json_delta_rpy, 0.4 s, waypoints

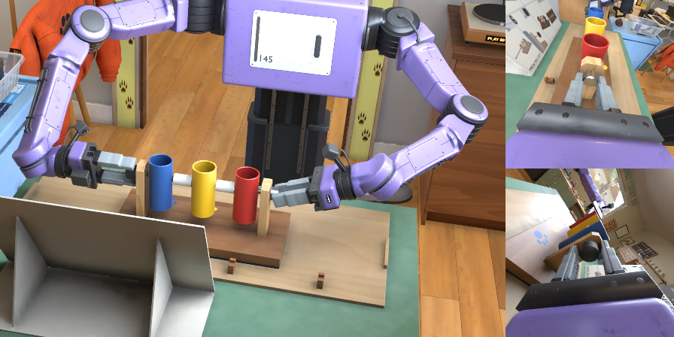R 555 -287 133, 4 100 1, 33 -2 94, 42. L 569 29 132, -5 -92 -38, -100 5 0, 27. Base. Camera 1998 94 1066, -85 -7 -52, -13 99 7

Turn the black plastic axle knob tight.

{"right": {"position": {"x": -0.3, "y": 0.7, "z": 0.2}, "rotation": {"roll": -3.4, "pitch": -57.1, "yaw": 1.4}}, "left": {"position": {"x": -0.1, "y": 0.2, "z": 0.3}, "grip": 0.18}, "base": {"forward": -0.1, "left": 0.0, "turn_left": 0.0}}
